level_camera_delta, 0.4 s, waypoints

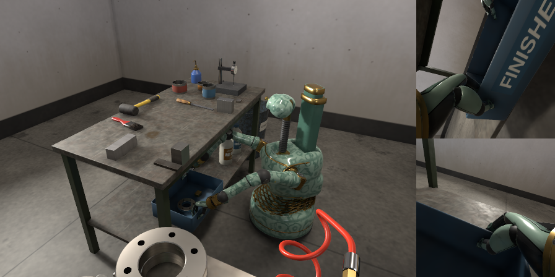R -168 1031 1396, -33 85 -41, -85 -8 52, 0, tips 13 32 104, 18 43 106, 5 43 105. L -59 1032 1064, -31 93 -21, 84 16 -53, 0, tips 13 -32 104, 18 -43 105, 4 -44 105. Camera 1352, 0 48 88, 100 0 0

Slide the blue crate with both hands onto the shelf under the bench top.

R473498544501499501500t506536477i497475485m499489493 L478498544499498501501t503467480i497525484m501515490
